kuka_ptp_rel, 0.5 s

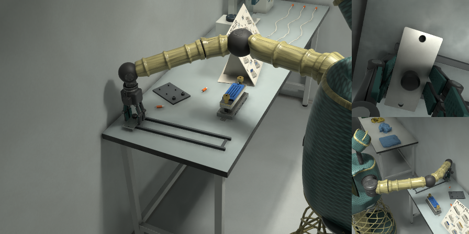R joints 91 20 74 57 -81 -78 -56, 970 -110 30, 0 0 -100, -100 -5 0, 56. Torso joints 612. Base. Camera 13 1145 1140, 41 -70 -58, -88 -47 -5

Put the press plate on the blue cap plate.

PTP_REL {A1 5.39, A2 4.12, A3 0.16, A4 7.01, A5 1.78, A6 -3.29, A7 2.36}
GRIP(46.6)
SET_torso({t1 -2.2})
